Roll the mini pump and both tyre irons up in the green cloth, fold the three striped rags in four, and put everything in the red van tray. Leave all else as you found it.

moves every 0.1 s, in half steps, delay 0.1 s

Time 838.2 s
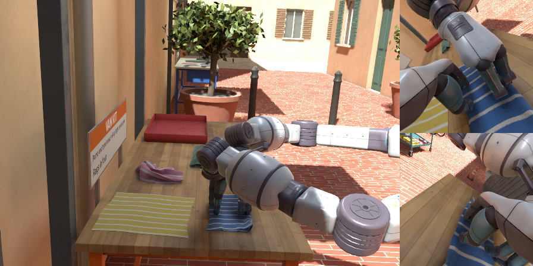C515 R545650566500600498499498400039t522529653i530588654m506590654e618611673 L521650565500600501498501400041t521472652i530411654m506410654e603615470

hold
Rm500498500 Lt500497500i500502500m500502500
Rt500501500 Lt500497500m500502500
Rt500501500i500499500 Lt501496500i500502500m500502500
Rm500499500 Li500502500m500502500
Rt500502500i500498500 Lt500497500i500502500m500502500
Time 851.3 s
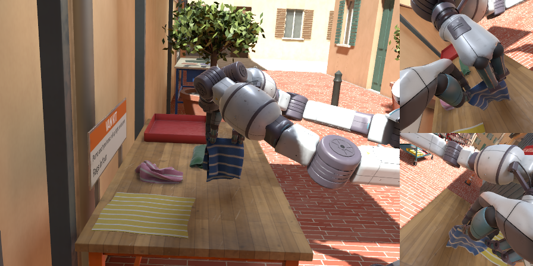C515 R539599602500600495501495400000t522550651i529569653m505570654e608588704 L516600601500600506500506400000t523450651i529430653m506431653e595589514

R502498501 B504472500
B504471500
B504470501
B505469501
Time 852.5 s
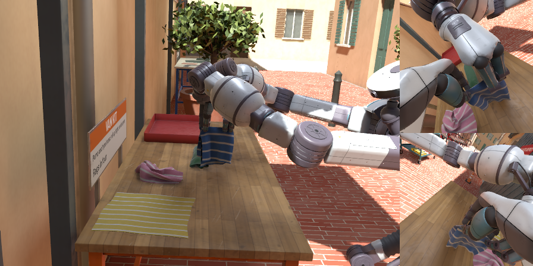C515 R532599643500600495501495400000t522550651i529569653m505570654e601588746 L509600642500600506500506400000t523450651i529430653m506431653e589589556

B505463501
B506463500
B506462500
B506462500
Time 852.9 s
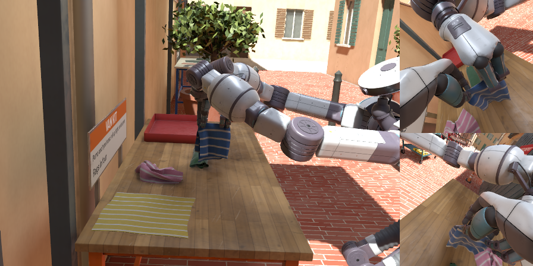C515 R530599659500600495501495400000t522550651i529569653m505570654e598588763 L507600658500600506500506400000t523450651i529430653m506431653e586589572

B505461500
B505461500
B506461501
B506461501
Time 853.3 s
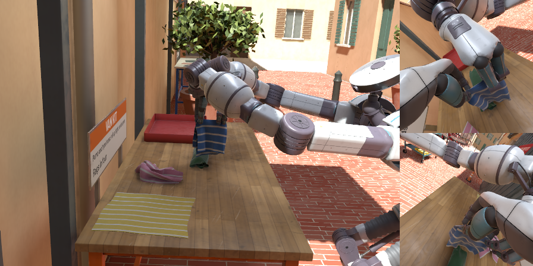C515 R527599676500600495501495400000t522550651i529569653m505570654e596588780 L504600675500600505501505400000t523450651i529430653m506431653e584589589

B506460500
B506459500
B506459500
B506459500
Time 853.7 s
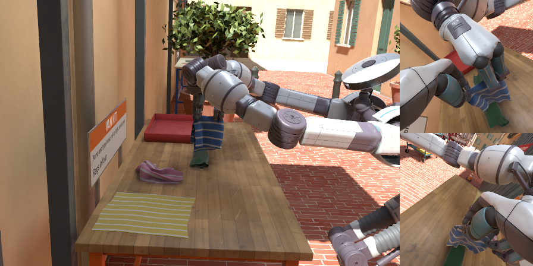C515 R524599693500600495501495400000t522550651i529569653m505570654e593588797 L501600693500600506501506400000t523450651i529430653m506431653e581589607

B506459500
B506459501
B506459501
B506459500
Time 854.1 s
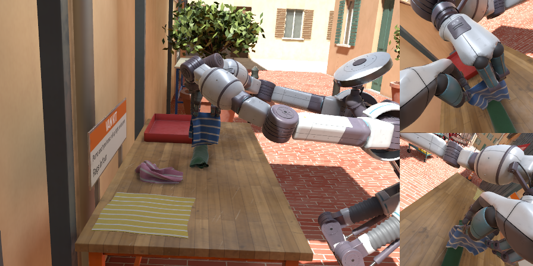C515 R522599711500600495501495400000t522550651i529569653m505570654e590588815 L498600711500600505501505400000t523450651i529430653m506431653e578589625

B506459500
B506459500
B506459500
B506459500
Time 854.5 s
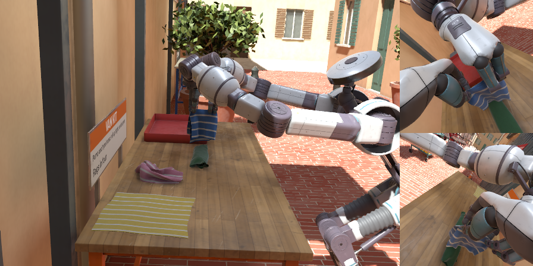C515 R519599729500600495501495400000t522550651i529569653m505570654e587588833 L495600729500600505501505400000t523450651i529430653m506431653e576589643

B506459501
B506459501
B506459500
B506460500
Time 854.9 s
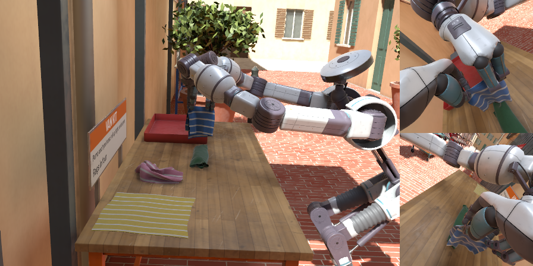C515 R516599747500600495502495400000t522550651i529569653m505570654e584588851 L493600746500600505501505400000t523450651i529430653m506431653e573589661

B506460500
B506460500
B506460500
B506461501
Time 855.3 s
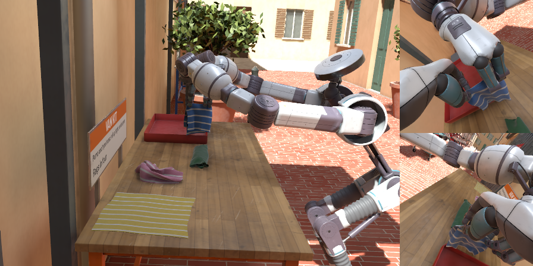C515 R513599765500600495502495400000t522550651i529569653m505570654e581588869 L490600764500600505501505400000t523450651i529430653m506431653e570589678

B506461501
B506461500
B505462500
B505463500
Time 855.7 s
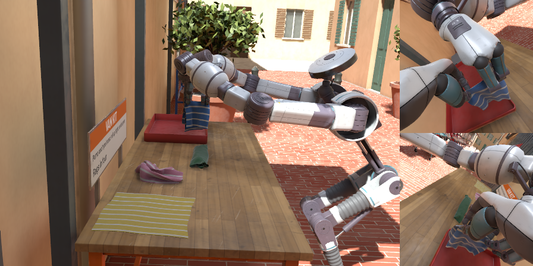C515 R510599781500600495502495400000t522550651i529569653m505570654e578588885 L487600781500600506501506400000t523450651i529430653m506431653e567589695

B506463500
B506463500
B505464501
B505465501
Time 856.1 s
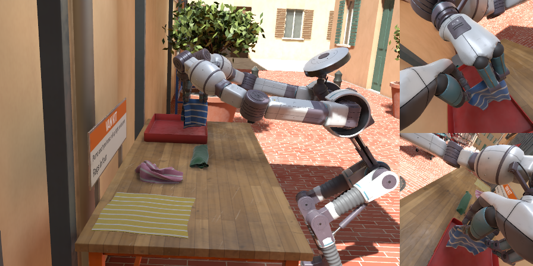C515 R507599798500600495502495400000t522550651i529569653m505570654e575588901 L484600797500600505501505400000t523450651i529430653m506431653e565589711

B505466500
B505466500
B505466500
B505467500
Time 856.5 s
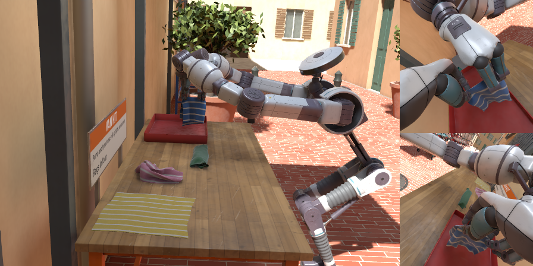C515 R505599812500600495502495400000t522550651i529569653m505570654e573588916 L482600812500600506501506400000t523450651i529430653m506431653e562589726

B505468500
B504469500
B504470500
B504471500
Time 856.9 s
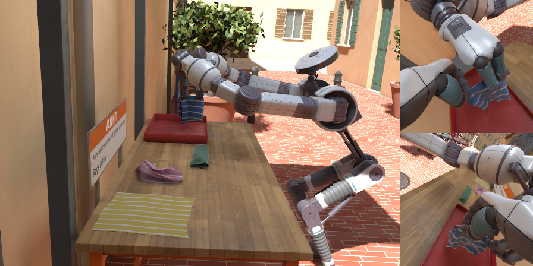C515 R503599826500600495502495400000t522550651i529569653m505570654e571588930 L479600826500600505501505400000t523450651i529430653m506431653e560589740

B505472501
B504472501
B504473500
B504474500
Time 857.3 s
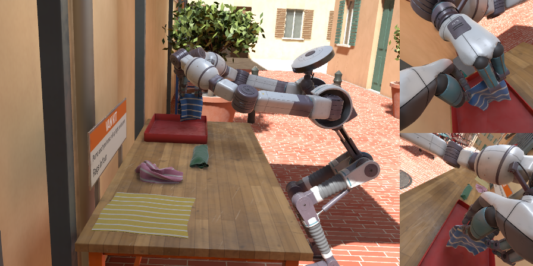C515 R500599838500600495502495400000t522550651i529569653m505570654e568588942 L477600838500600505501505400000t523450651i529430653m506431653e558589752

B504475500
B503476500
B503477500
B503478500
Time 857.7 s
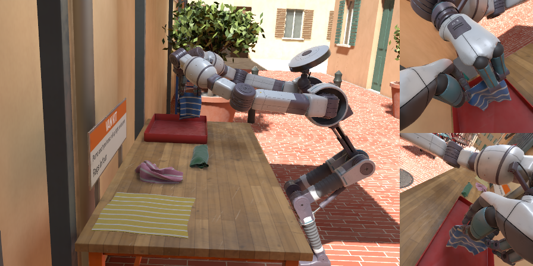C515 R499599849500600495502495400000t522550651i529569653m505570654e567588953 L476600849500600505501505400000t523450651i529430653m506431653e556589762

B503479500
B503480500
B503481500
B503482500
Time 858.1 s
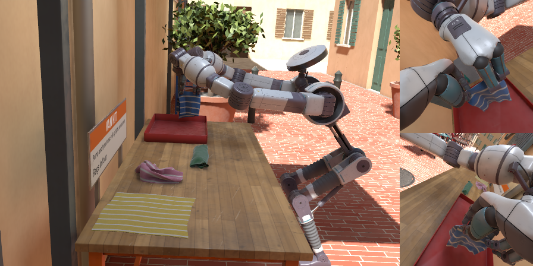C515 R497599859500600495502495400000t522550651i529569653m505570654e565588962 L474600858500600505501505400000t523450651i529430653m506431653e555589771

B503483500
B502485501
B502486501
B502487500
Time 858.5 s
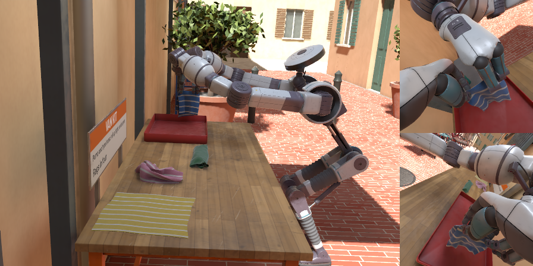C515 R496599865500600495502495400000t522550651i529569653m505570654e564588968 L473600865500600505502505400000t523450651i529430653m506431653e554589778

B502488500
B502489500
B501489500
B501491500
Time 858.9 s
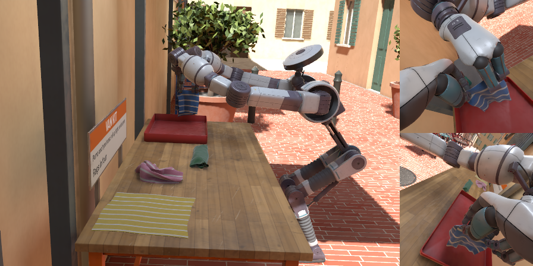C515 R495599871500600495502495400000t522550651i529569653m505570654e563588973 L472600870500600505502505400000t523450651i529430653m506431653e553589783

B501492500
B501494500
B501495500
B501496500
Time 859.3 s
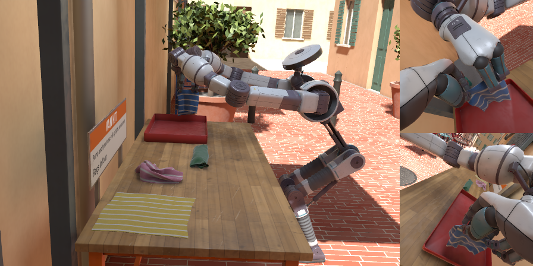C515 R495599874500600495502495400000t522550651i529569653m505570654e562588976 L472600873500600505502505400000t523450651i529430653m506431653e552589786

B500497500
hold
hold
hold
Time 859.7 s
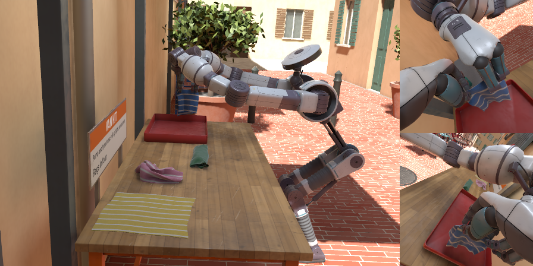C515 R495599875500600495502495400000t522550651i529569653m505570654e562588977 L471600874500600505502505400000t523450651i529430653m506431653e552589787

hold
hold
hold
hold
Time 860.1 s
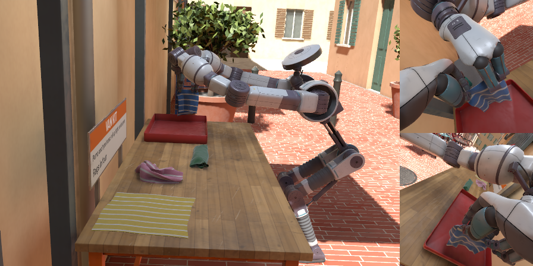C515 R494599875500600495502495400000t522550651i529569653m505570654e562588977 L471600874500600505502505400000t523450651i529430653m506431653e552589787

hold
hold
hold
hold
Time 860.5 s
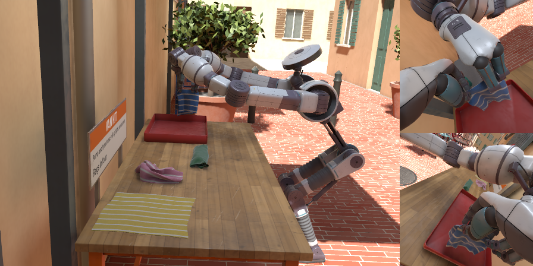C515 R495599875500600495502495400000t522550651i529569653m505570654e562588977 L471600874500600505502505400000t523450651i529430653m506431653e552589787

hold
hold
hold
hold
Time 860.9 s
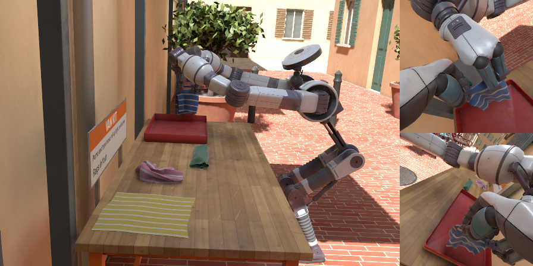C515 R495599875500600495502495400000t522550651i529569653m505570654e562588977 L471600874500600505502505400000t523450651i529430653m506431653e552589787

hold
hold
hold
hold
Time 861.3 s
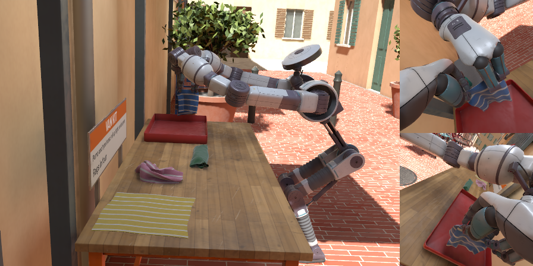C515 R495599875500600495502495400000t522550651i529569653m505570654e562588977 L471600874500600505502505400000t523450651i529430653m506431653e552589787

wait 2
R504508501 L504508501
R507516501 L509516502
R512524501500502500500 L510524503
R516530502 L512528504500502500500
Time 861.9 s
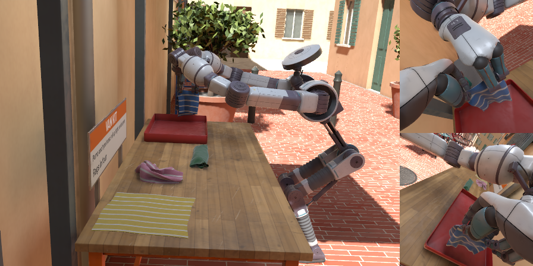C515 R496601875500600495502495400000t522550651i529569653m505570654e563589979 L473602874500600505502505400000t523450651i529430653m506431653e553592785

R515532507 L512530507
R511530506 L511530509
R506528505500502500500 L507528508
R504526508e507508513 L501524508
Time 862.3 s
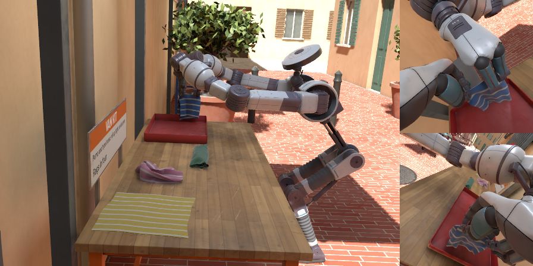C515 R498608876500600495501495400000t522550651i529569653m505570654e565594982 L475609876500600505501505400000t523450651i529430653m506431653e553596783

R501522511e509506515 L500524510
R500520513 L500522513
R500520513 L499520514
R500520513 L499518514e499502504
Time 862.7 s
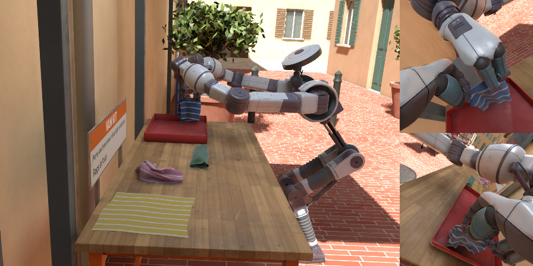C515 R499613878500600495500495400000t521550651i529569653m505570654e567595985 L475614878500600505501505400000t523450651i529430653m506431653e553599784

R501518511 L500518510
R502516507 L500514503
R501514498 L501512496
R500512490 L500510490
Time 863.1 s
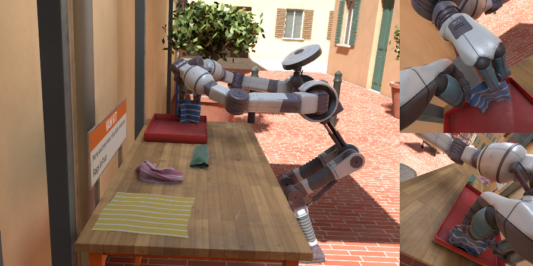C515 R499617880500600495500495400000t521550651i529569653m505570654e567598986 L475617880500600505501505400000t523450651i529430653m506431653e553600783

R500510484 L500510484
R500510480 L498510480
R500510477 L500510477
R501510476 L501510476
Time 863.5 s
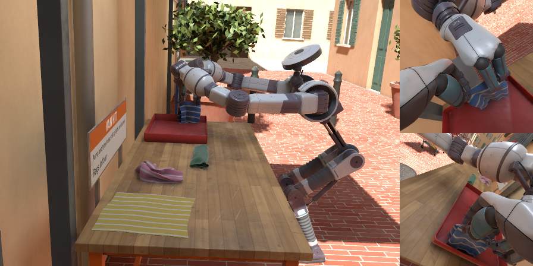C515 R499619876500600495500495400000t521550651i529569653m505570654e566599984 L475619876500600505501505400000t523450651i529430653m506431653e554602780

R501510476 L500510474
R501510473e491498485 L500510474
R500512474e495498491 L500514474
R500514474 L500516474
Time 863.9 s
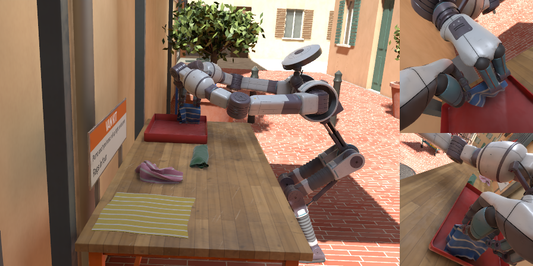C515 R499622871500600495500495400000t521550651i529569653m505570654e564599981 L475622871500600505501505400000t523450651i529430653m506431653e555604776

R501520473 L499520472
R501522470 L498520470
R501522470 L499522469e510510477
R501522470 L501522470e509504476
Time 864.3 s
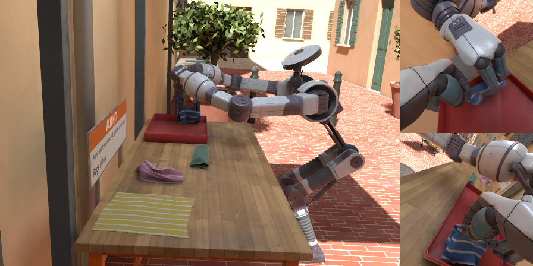C515 R499626865500600495500495400000t521550651i529569653m505570654e562601977 L475626864500600505501505400000t523450651i529430653m506431653e557607771

R502522468 L501524470
R501524470 L499526472
R499522472 L498522470
R501522473 L498520473
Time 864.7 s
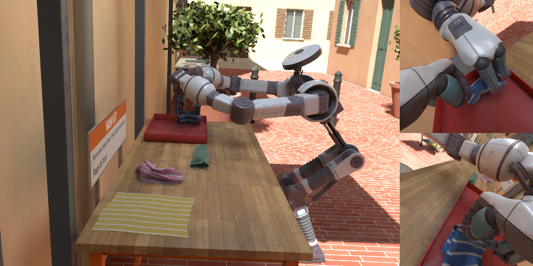C515 R499631858500600495500495400000t521550651i529569653m505570654e560603973 L475631858500600505501505400000t523450651i529430653m506431653e559610766

R501520476e494504488 L501520476
R502520478e494502488 L501520476
R502518478 L500520477
R500520477 L499518479
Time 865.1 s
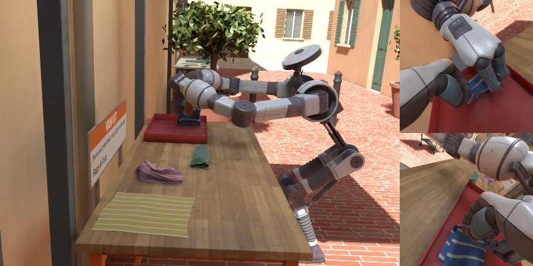C515 R499636853500600495500495400000t521550651i529569653m505570654e558604970 L475636852500600505501505400000t523450651i529430653m506431653e561612763

R500518477 L499518479
R500518480 L499518479
R500518480 L499518479
R500518480 L500518480
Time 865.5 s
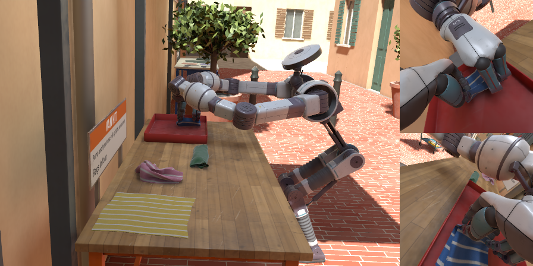C515 R499640848500600495500495400000t521550651i529569653m505570654e557606967 L475640848500600505501505400000t523450651i529430653m506431653e562615760

R500518480 L499518482
R502518481 L499518482
R501516483 L499516482
R500516484e498500493 L501516483
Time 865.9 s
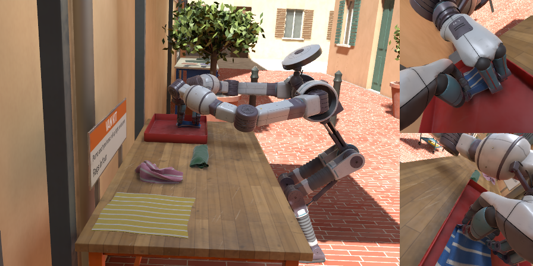C515 R499644844500600495500495400000t521550651i529569653m505570654e556608964 L475644843500600505501505400000t523450651i529430653m506431653e564617758

R500512487 L500512487
R502508491 L499508492
R501504496 L500504497
hold
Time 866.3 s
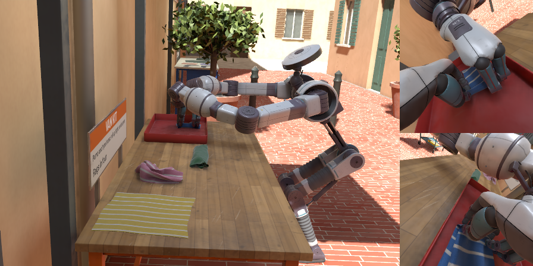C515 R499646841500600495500495400000t521550651i529569653m505570654e555608963 L475646841500600506501506400000t523450651i529430653m506431653e565618757

hold
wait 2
L498500499
R501502498t501509497i500494498 L500502497t500492498i500507498m500501500
R501502496t501502500i501498500m501500500 L500502497t499498500i500503499m500499501
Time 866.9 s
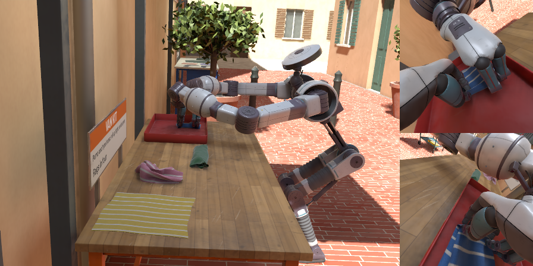C515 R499646841500600495500495400000t521550651i529569653m505570654e555608963 L475646841500600505501505400000t523450651i529430654m506431653e565618757

R501502493t500493501i501505501m500505500 L499502494t498508502i501496501m500494502
R501500493t500488502i500509501m500508501 L499502492t498512502i501493501m500491501
R501500493t500491502i500506501m500505501 L499502492t499509502i500495501m500495501
R499500492t500493501i500506500m500505500 L501500493t500507500i500495500m500495500
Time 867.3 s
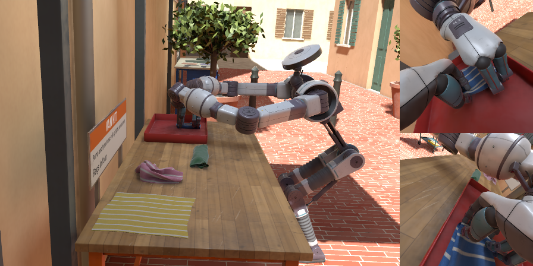C515 R499646839500600495500495400016t522540653i530576654m506576655e555609962 L475647839500600505501505400016t521460653i530424655m506423654e565619756

R499500492t500497500i500503500m500502500 L500498490t500502500i500498500m500499500e503494492
R499498489t500495500i500505500m500505500 L500498487t500505500i500495500m500496500e503494492
R500496484t500498500i500502500m500502500 L500496484t500502500i500498500m500499500e503494492
R501494483t500496500i500504500m500504500 L501496486t500505500i500496500m500496500
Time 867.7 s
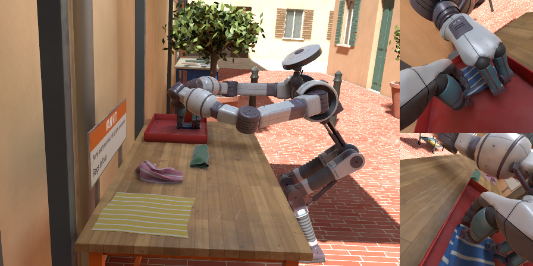C515 R499646837500600495500495400025t521535653i530581654m506581654e554608959 L475646837500600505501505400024t521464653i530420655m506420654e566617755

R501490486i500502500 L501490486t500502500i500498500m500498500
R500484490t500494500i500505500m500506500 L500484490t500505500i500495500m500495500
R499476492t500497500i500502500m500502500 L501476493t500502500i500498500m500498500
R499468492t500495500i500505500m500504500 L499468494t500505500i500495500m500495500
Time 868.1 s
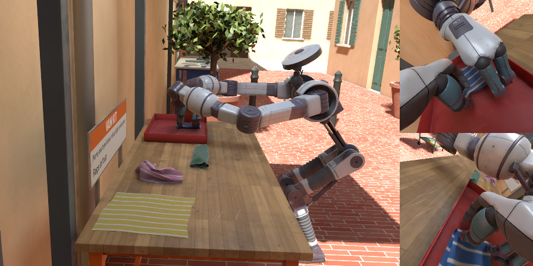C515 R499643834500600495500495400034t521531653i530585654m506586654e553607957 L475643834500600506501506400032t521468653i530416655m506416654e566616753

R501464493500502500500t500498500i500502500m500502500 L501464493t500502500i500498500m500498500
R501466496500504500500t500495500i500505500m500505500e498476499 L501464493500496500500t500505500i500495500m500495500
R500468503500512500500e504476514 L500468490500488500500t500504500i500496500m500496500
R499470512499522502500e507474523 L501474486500478500500
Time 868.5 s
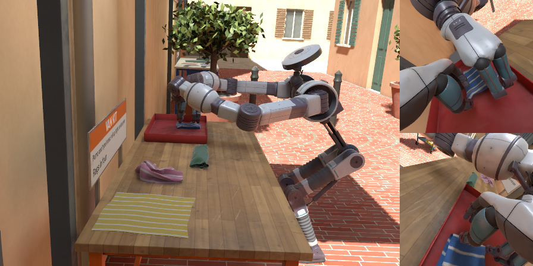C515 R499635834500600495496495400043t521526653i530590654m506590654e553602957 L475635832499600506505506400042t521473653i530411655m506411654e566613752

R494474521499530502500e513472536 L503476480500470500500
R491474531500532500500 L506478477500468500500
R490476538500530500500 L504478475500470500500
R487478543500530500500 L504480475500470500500e525484461
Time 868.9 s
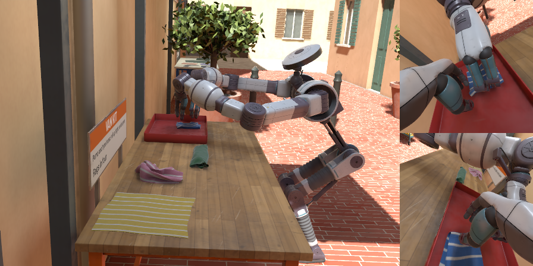C515 R497629840498600495473495404045t521525653i530591654m506591654e556596965 L476630828499600505528505404044t521474653i530409655m506409655e571611744

R485478544500532500500 L505480474502468501500
R487480546500532500500e519474538 L507480472502468501500
R487480543500530500500e520472536 L507484475500470500500
R486484540500530500500e520476533 L505484481500470500500
